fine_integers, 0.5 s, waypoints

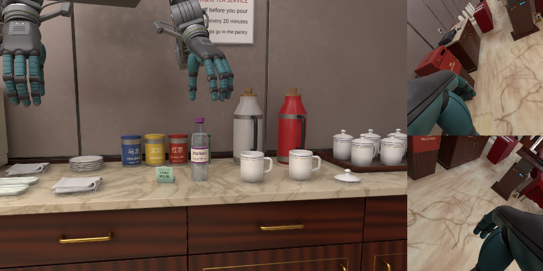R 393 -130 312, -17 6 -98, 98 -5 -18, 75, tips 15 2 124, 21 91 126, 4 92 125, -12 92 122. L 412 210 308, 2 -1 -100, -98 -19 -2, 89, tips 15 4 125, 21 -98 126, 4 -100 125, -12 -99 122. Base. Camera 1098 -53 317, -93 35 -14, 36 93 0
39323,-12965,31241,-21608,-20419,1252,7474,1510,195,12435,2084,9142,12560,402,9195,12535,-1245,9215,12171,41163,21037,30836,-24187,19995,-398,8865,1527,438,12467,2100,-9833,12567,404,-10022,12547,-1246,-9889,12156,0,0,0

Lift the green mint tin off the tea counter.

33502,-8593,28241,-20516,-17689,3006,5861,1528,1644,12484,2077,8405,12590,401,8672,12537,-1248,8809,12165,30970,19589,25836,-26539,16564,-893,7609,1523,-679,12487,2097,-9167,12588,406,-9598,12511,-1250,-9629,12155,8,11,0
